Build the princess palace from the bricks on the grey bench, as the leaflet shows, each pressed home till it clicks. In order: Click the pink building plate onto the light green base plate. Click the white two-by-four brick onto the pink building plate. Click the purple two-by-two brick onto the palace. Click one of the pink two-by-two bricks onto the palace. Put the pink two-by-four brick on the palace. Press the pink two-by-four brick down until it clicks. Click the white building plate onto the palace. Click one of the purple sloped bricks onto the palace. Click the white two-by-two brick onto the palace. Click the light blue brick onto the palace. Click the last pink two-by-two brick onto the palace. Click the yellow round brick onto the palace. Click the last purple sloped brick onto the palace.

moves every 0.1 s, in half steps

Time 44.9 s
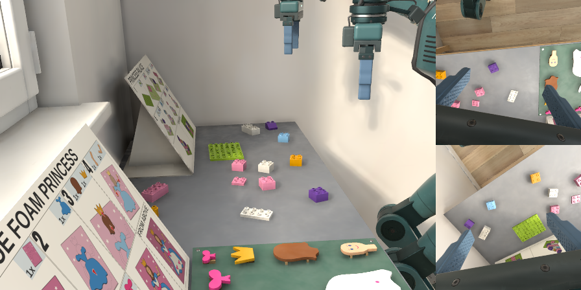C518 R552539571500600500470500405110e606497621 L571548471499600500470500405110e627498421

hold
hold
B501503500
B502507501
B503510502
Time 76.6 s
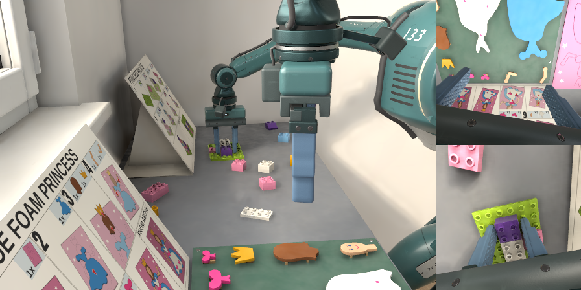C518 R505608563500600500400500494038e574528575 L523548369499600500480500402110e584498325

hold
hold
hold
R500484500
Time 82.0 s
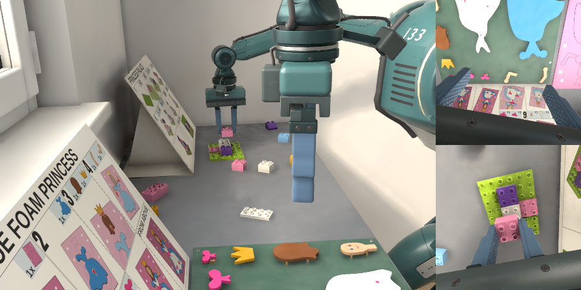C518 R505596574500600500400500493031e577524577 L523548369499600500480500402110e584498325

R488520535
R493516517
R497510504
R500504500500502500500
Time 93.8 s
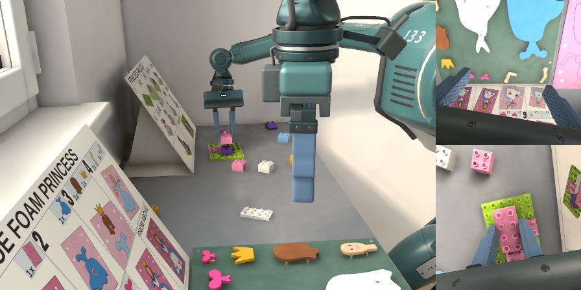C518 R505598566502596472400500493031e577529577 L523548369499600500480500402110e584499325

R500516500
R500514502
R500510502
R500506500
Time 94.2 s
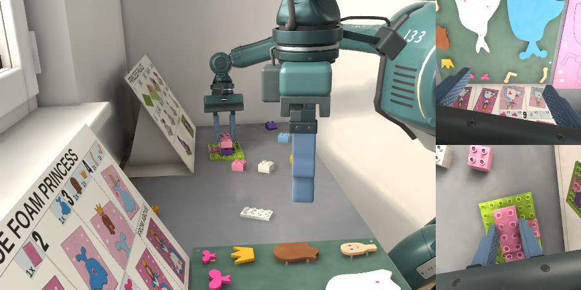C518 R505601567502596472400500493031e576531577 L523548369499600500480500402110e584499325

R500506500
R500506500
R500504500
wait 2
R500512498
R500520498
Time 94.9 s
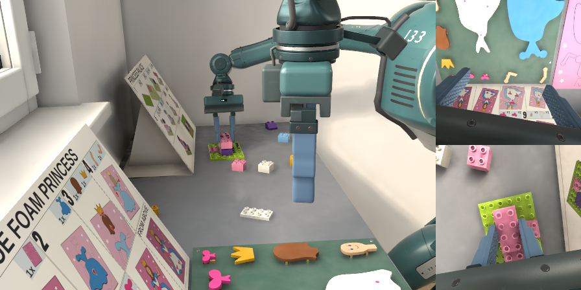C518 R505601567501596472400499493031e576531577 L523548369499600500480500402110e584499325

R501528496
R501534496
R501534496
hold
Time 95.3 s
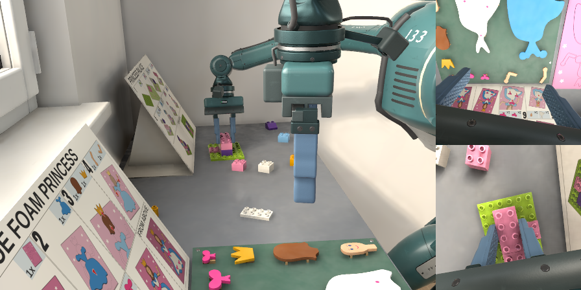C518 R505602567501596472400499493031e576532576 L523548369499600500480500402110e584499325

R500516498e494496499
R502504500
R500502500
R500500500
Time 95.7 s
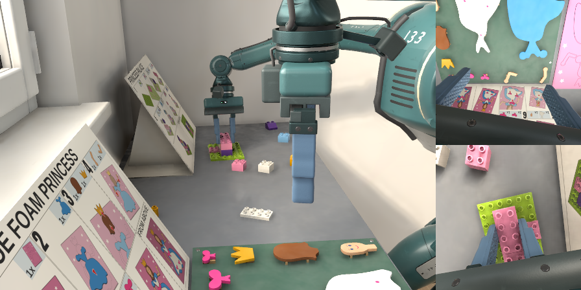C518 R504602566501596472400499493031e576531576 L523548369499600500480500402110e584499325

hold
hold
R500500500500500498511
hold
hold
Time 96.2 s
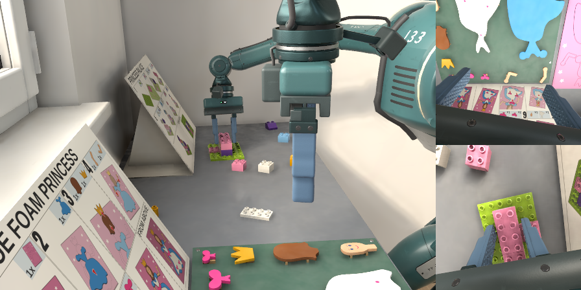C518 R504602566502596472400500493042e575531576 L523548369499600500480500402110e584499325

hold
R500492500
R500480500
R500472502518500503500
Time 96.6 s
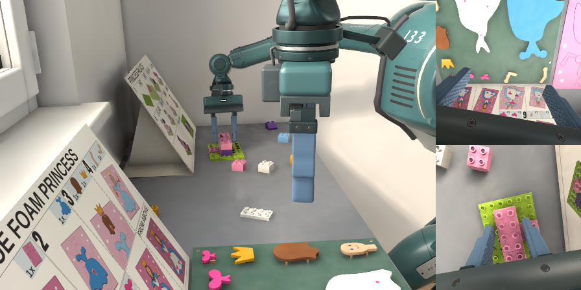C518 R504600566502596472400500493042e576530576 L523548369499600500480500402110e584499325

R499474504546498503500
R497480504550498504500
R498490502526500504500
hold
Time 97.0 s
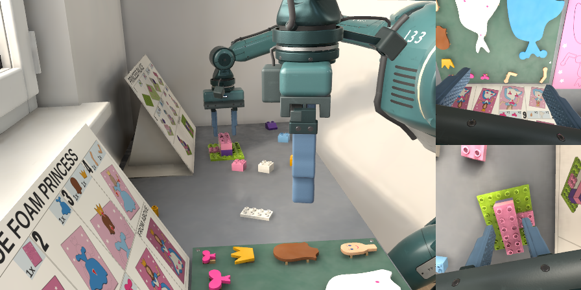C518 R504596567499600500400499493042e577524577 L523548369499600500480500402110e584499325

hold
hold
hold
hold
R500502500500500498500
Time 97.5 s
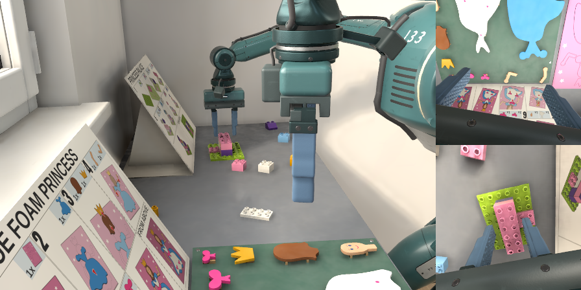C518 R504596567499600500400499493042e577524577 L523548369499600500480500402110e584499325

hold
hold
hold
R500500500500500500470
hold
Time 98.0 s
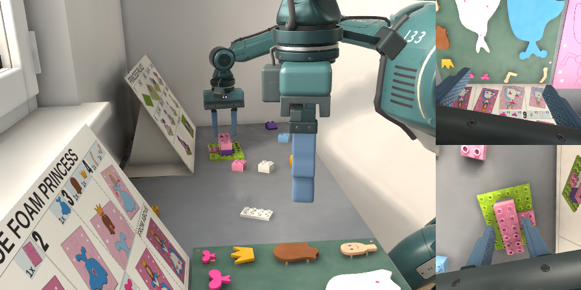C518 R504596567500600500400500493040e576525576 L523548369499600500480500402110e584499325

hold
hold
hold
hold
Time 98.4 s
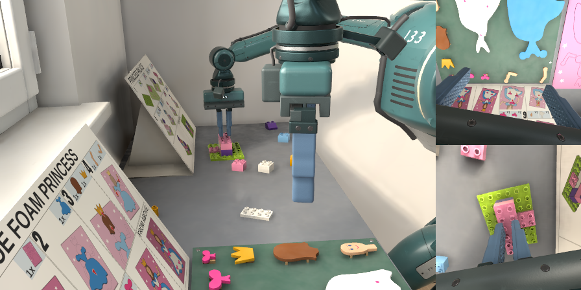C518 R504596567500600500400500493012e576525576 L523548369499600500480500402110e584499325

R500504500
R500510500
R500516500
R502520500
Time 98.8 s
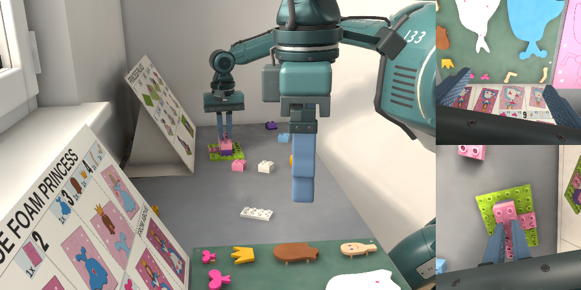C518 R504599567500600500400500493012e576525576 L523548369499600500480500402110e584499325

R502520500
R502526500
R502530500
R502532500
R502522500
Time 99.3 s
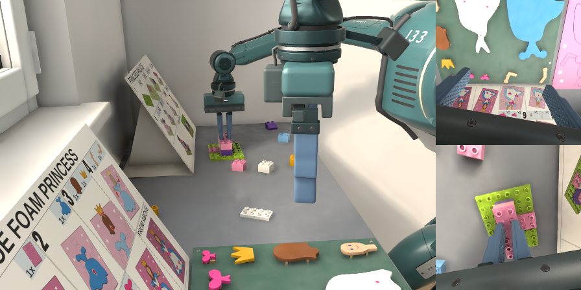C518 R504599567500600500400500493012e576526576 L523548369499600500480500402110e584499325

R502508500
R502496500
R502486500
R500482500
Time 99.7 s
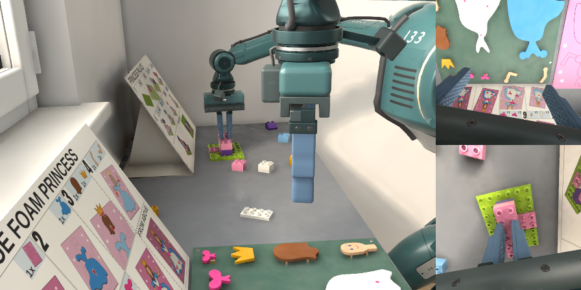C518 R504598567500600500400500493012e576526576 L523548369499600500480500402110e584499325

hold
hold
hold
R503480484500492500517e502486500
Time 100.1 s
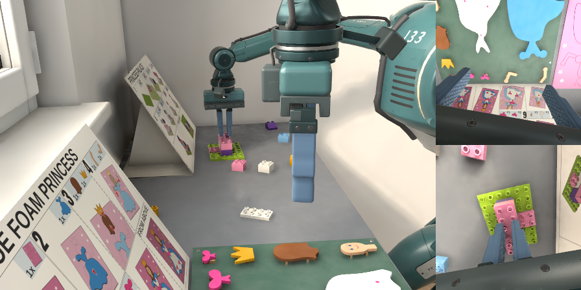C518 R504596567500600500400500493012e577525577 L523548369499600500480500402110e584499325

R504462464500484500500e504478501
R509472435500476500500e498484498
R513494411500470500500e489488492
R515504397500466500500
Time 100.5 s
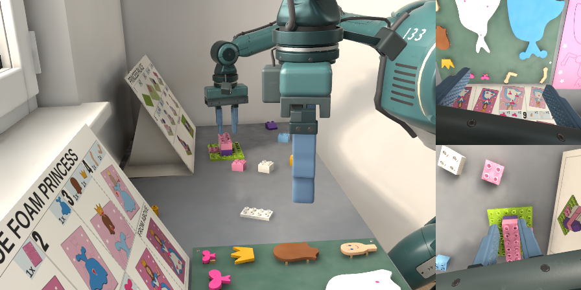C518 R506592554500600500403500476029e576521576 L523548369499600500480500402110e584499325

R515506395500466500500
R515510395498466500500
R515512395498466500500
R517510395500468500500e458496471
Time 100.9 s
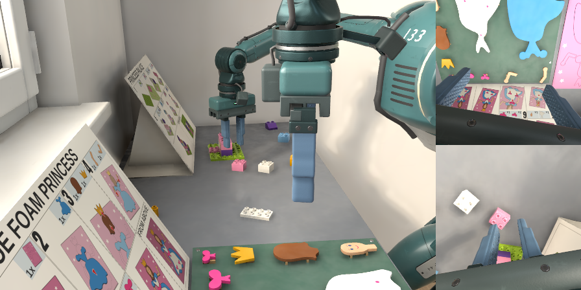C518 R509593534500600500411500454029e569521572 L523548369499600500480500402110e584499325

R515508395500468500500e453492464
R515508397498466500500
R517510397498466498500
R515510395498466500500
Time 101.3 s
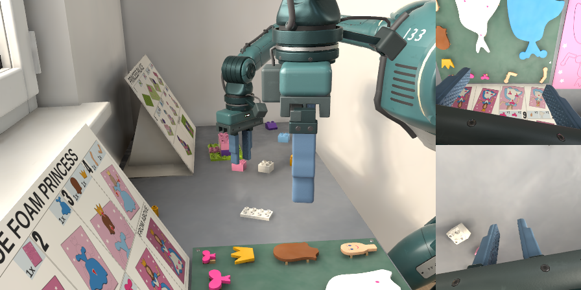C518 R513595508500600500428500431029e559521563 L523548369499600500480500402110e584499325

R515510395500466500500e447500441
R515510397500468500500e448500435
R515508397498468500500e452506433
R514510405498470500500e458510434
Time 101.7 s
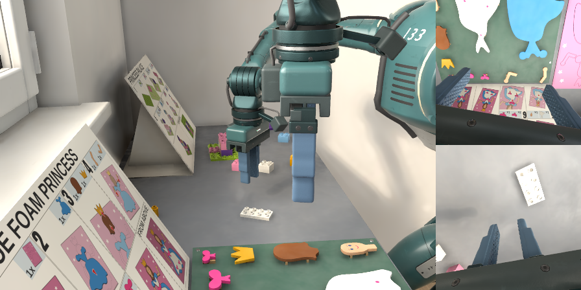C518 R516597484500600500448500415029e547522549 L523548369499600500480500402110e584498325

R512512417500472500500e465512440
R510518439500480500500e474512449
R506522461498488502500
R503516482
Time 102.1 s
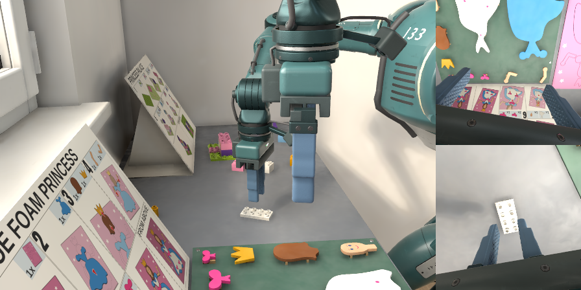C518 R518601470500600500462500408029e541524538 L523548369499600500480500402110e584498325

R501504496500498500500
hold
hold
R500500500
hold
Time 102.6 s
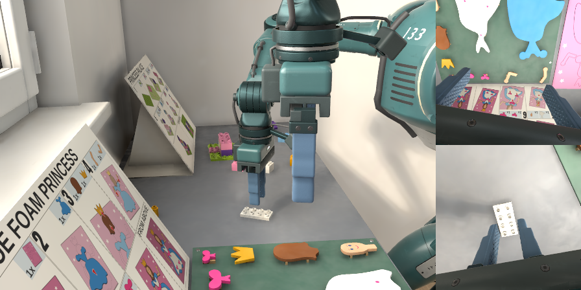C518 R518602470500600500463500407029e541525537 L523548369499600500480500402110e584498325

R500510502
R497528506500502500500
R497538508
R499536506
